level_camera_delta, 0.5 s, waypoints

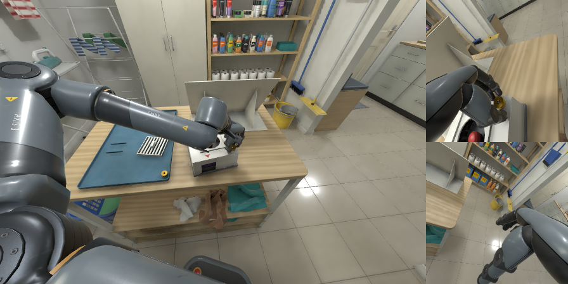R 488 139 133, 0 100 1, 25 -1 97, 96, tips 17 -13 122, 29 106 123, 6 107 125, -18 107 121. L 77 401 374, 0 100 -1, -65 -1 -76, 29, tips 17 -24 124, 26 -69 125, 6 -69 124, -13 -40 64. Base. Head 15 45. Camera 511, 0 71 70, 100 0 0

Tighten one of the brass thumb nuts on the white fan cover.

R501501500500500500500t500500500i500500500m500500500r500500500 L502500502500390500499t500500500i500500500m500500500r500500502 B500500500
